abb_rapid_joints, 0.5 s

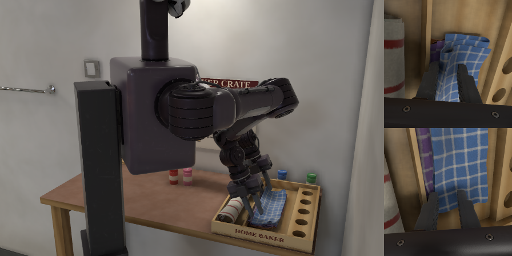R joints 91 -18 -125 86 -76 -11 147, 399 32 48, 32 -28 -91, 69 -59 42, 24. L joints 89 49 -123 100 -32 -9 5, 525 178 49, 32 -28 -91, 69 -59 42, 24. Torso joints 830. Base. Camera -194 -948 672, 33 90 -28, 94 -35 0
T_ROB_R: MoveAbsJ [90.6,-17.6,-125.1,86.5,-75.8,-11.3,147.2], vmax, fine, tool0;
T_ROB_R: g_MoveTo 24.2;
T_ROB_L: MoveAbsJ [88.7,49.2,-122.6,99.6,-31.6,-9.0,5.0], vmax, fine, tool0;
T_ROB_L: g_MoveTo 24.2;
Set_torso [829.7];
Set_base [0.0,0.0,0.0];

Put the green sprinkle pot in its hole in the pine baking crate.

T_ROB_R: MoveAbsJ [93.1,-15.2,-121.0,90.7,-76.6,-9.8,147.5], vmax, fine, tool0;
T_ROB_L: MoveAbsJ [92.4,50.3,-121.9,102.3,-38.4,-8.1,6.8], vmax, fine, tool0;
Set_base [-0.1,0.0,0.0];
